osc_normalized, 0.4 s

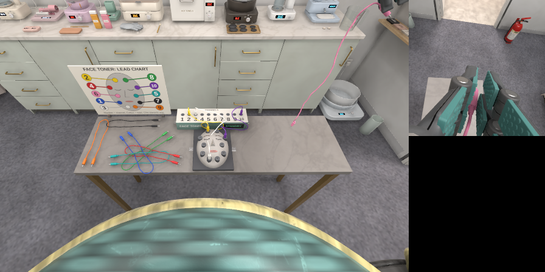R 687 -473 626, -15 -62 -77, -97 22 1, 11. Base. Camera 125 -2 807, 60 0 -80, 0 -100 0

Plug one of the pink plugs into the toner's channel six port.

[0.000, 0.000, 0.000, 0.000, 0.000, 0.000, 0.97, 0.000, 0.000, 0.000]
